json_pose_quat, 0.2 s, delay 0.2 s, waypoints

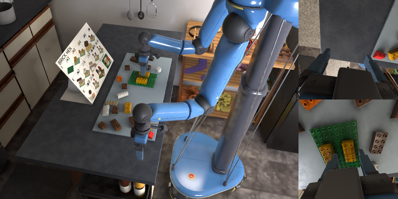R 487 -116 966, 0 0 -100, -2 -100 0, 56. L 380 452 997, 0 0 -100, 0 -100 0, 94. Base. Camera 251 1058 1910, 12 -70 -71, -98 -19 2
{"right": {"position": [0.487, -0.116, 0.966], "rotation": [0.001, -1.000, 0.010, -0.001], "gripper": 0.056}, "left": {"position": [0.380, 0.452, 0.997], "rotation": [0.001, 1.000, 0.000, 0.001], "gripper": 0.094}, "base": [0.000, 0.000, 0.000]}

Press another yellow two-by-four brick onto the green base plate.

{"right": {"position": [0.457, 0.004, 0.979], "rotation": [-0.001, -0.996, -0.089, 0.002], "gripper": 0.062}, "left": {"position": [0.380, 0.469, 0.998], "rotation": [0.000, 1.000, 0.000, 0.001]}}
